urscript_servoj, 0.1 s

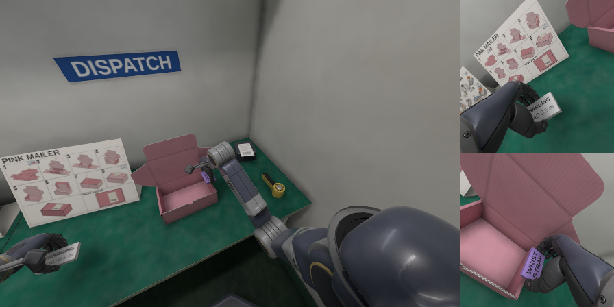R joints 7 35 -21 94 6 -88 10, 568 -130 932, 1 -1 -100, 99 11 1, 64, tips 15 9 125, 21 88 126, 4 89 125, -12 83 122, -27 85 109. L joints 43 22 -9 109 23 -96 -22, 451 375 924, 2 0 -100, -100 -2 -2, 44, tips 15 -20 124, 21 -79 125, 4 -79 125, -13 -80 121, -27 -75 109. Torso joints 585. Base. Camera 110 -34 1455, 69 -31 -65, -41 -91 0
servoj([0.1190, 0.6034, -0.3579, 1.6335, 0.1079, -1.5445, 0.1705]) # right
rq_move(85) # right
set_thumb([0.015, 0.009, 0.125]) # right
set_index([0.021, 0.088, 0.126]) # right
set_middle([0.004, 0.089, 0.125]) # right
set_ring([-0.012, 0.083, 0.122]) # right
set_little([-0.027, 0.085, 0.109]) # right
servoj([0.7513, 0.3804, -0.1623, 1.9041, 0.3983, -1.6738, -0.3924]) # left
rq_move(137) # left
set_thumb([0.015, -0.020, 0.124]) # left
set_index([0.021, -0.079, 0.125]) # left
set_middle([0.004, -0.079, 0.125]) # left
set_ring([-0.013, -0.080, 0.121]) # left
set_little([-0.027, -0.075, 0.109]) # left
set_torso([0.585])
set_base([0.000, 0.000, 0.0000])

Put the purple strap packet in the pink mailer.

servoj([0.0024, 0.6122, -0.3945, 1.5703, 0.0089, -1.5160, 0.3415]) # right
rq_move(124) # right
set_thumb([0.015, 0.029, 0.123]) # right
set_index([0.020, 0.075, 0.125]) # right
set_middle([0.004, 0.082, 0.124]) # right
set_ring([-0.013, 0.083, 0.122]) # right
servoj([0.6800, 0.3804, -0.1990, 1.9188, 0.3431, -1.6594, -0.2971]) # left
rq_move(176) # left
set_thumb([0.016, -0.039, 0.119]) # left
set_index([0.020, -0.066, 0.124]) # left
set_middle([0.005, -0.073, 0.124]) # left
set_ring([-0.013, -0.078, 0.121]) # left
set_little([-0.027, -0.074, 0.109]) # left
set_base([0.000, 0.000, 0.0003])
